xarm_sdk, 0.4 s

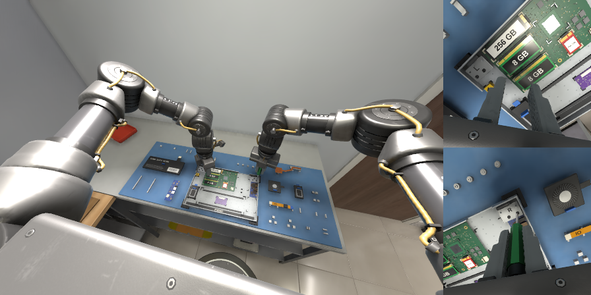R 536 -61 121, 0 0 -100, -19 -98 0, 16. L 493 180 99, 0 0 -100, -81 -59 0, 30. Base. Head 14 48. Camera 127 19 696, 65 16 -74, 24 -97 0
right.set_servo_cartesian([535.5, -61.0, 121.4, -179.9, 0.3, -11.2])
right.set_gripper_position(121)
left.set_servo_cartesian([493.1, 180.2, 99.4, 179.8, -0.2, -54.1])
left.set_gripper_position(233)
base.move(0.0, 0.0, 0.0)
head.move(13.9, 47.9)

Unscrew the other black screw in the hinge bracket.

right.set_servo_cartesian([534.8, -61.2, 121.1, -179.8, 0.2, -64.2])
right.set_gripper_position(0)
left.set_servo_cartesian([493.1, 180.1, 99.1, 179.8, -0.1, -54.1])
base.move(0.1, 0.0, 0.0)
head.move(13.8, 47.9)
